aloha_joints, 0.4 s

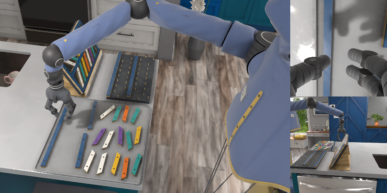R joints 98 20 -115 71 -72 15 -39, 929 -139 1030, -2 -1 -100, -100 -1 2, 26, tips 0 -25 177, 15 24 179, -15 23 178. Torso joints 845. Base. Camera 483 886 2149, 4 -74 -67, -99 -11 6
[1.714, 0.349, -2.002, 1.245, -1.264, 0.253, -0.672, 0.17, 0.000, -0.025, 0.177, 0.015, 0.024, 0.179, -0.015, 0.023, 0.178, 0.845, 0.000, 0.000, 0.000]

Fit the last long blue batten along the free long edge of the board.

[1.705, 0.273, -2.016, 1.135, -1.257, 0.284, -0.699, 0.17, 0.000, -0.024, 0.176, 0.015, 0.023, 0.178, -0.015, 0.023, 0.178, 0.843, 0.000, 0.000, 0.000]
